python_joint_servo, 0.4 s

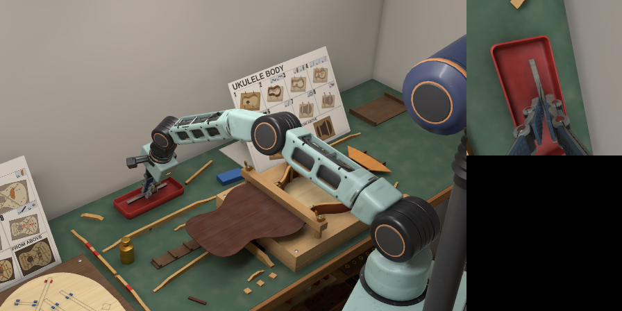R joints 18 74 17 44 -27 41 -69, 802 -186 -15, 38 -15 -91, 86 -32 40, 7. Torso joints 427. Base. Camera -154 1111 1216, 38 -73 -57, -88 -47 1
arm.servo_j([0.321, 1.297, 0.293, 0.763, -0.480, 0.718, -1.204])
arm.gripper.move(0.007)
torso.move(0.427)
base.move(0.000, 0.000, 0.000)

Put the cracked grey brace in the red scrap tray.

arm.servo_j([0.322, 1.310, 0.292, 0.760, -0.480, 0.705, -1.204])
arm.gripper.move(0.017)
